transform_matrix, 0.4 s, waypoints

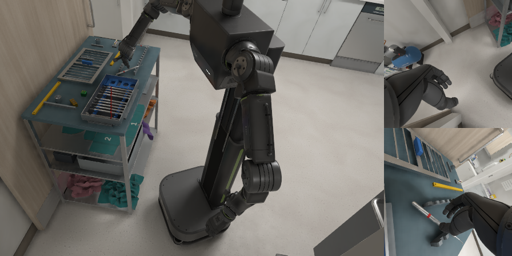R 285 -599 904, -21 -7 -98, 10 -99 5, 18, tips 13 24 105, 20 54 105, 6 54 105, -8 34 56, -18 33 50. L 141 380 716, -26 0 -97, -97 0 26, 30, tips 13 -18 105, 18 -61 105, 3 -60 105, -10 -61 102, -23 -62 92. Base. Camera 534 745 1807, -34 -61 -72, -92 37 11
right matrix: 0.972 0.103 -0.211 0.285 0.090 -0.994 -0.067 -0.599 -0.216 0.046 -0.975 0.904; gripper: 0.018; thumb: 0.013 0.024 0.105; index: 0.020 0.054 0.105; middle: 0.006 0.054 0.105; ring: -0.008 0.034 0.056; little: -0.018 0.033 0.050
left matrix: 0.001 -0.967 -0.256 0.141 -1.000 -0.001 0.001 0.380 -0.001 0.256 -0.967 0.716; gripper: 0.030; thumb: 0.013 -0.018 0.105; index: 0.018 -0.061 0.105; middle: 0.003 -0.060 0.105; ring: -0.010 -0.061 0.102; little: -0.023 -0.062 0.092
base: 0.000 0.000 0.000

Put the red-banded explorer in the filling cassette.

right matrix: 0.976 0.119 -0.184 0.285 0.108 -0.992 -0.066 -0.600 -0.190 0.045 -0.981 0.881; thumb: 0.013 0.024 0.104; index: 0.020 0.055 0.105; little: -0.018 0.033 0.049
left matrix: 0.001 -0.967 -0.256 0.141 -1.000 0.000 -0.001 0.380 0.001 0.256 -0.967 0.716; thumb: 0.013 -0.018 0.104; index: 0.018 -0.060 0.105
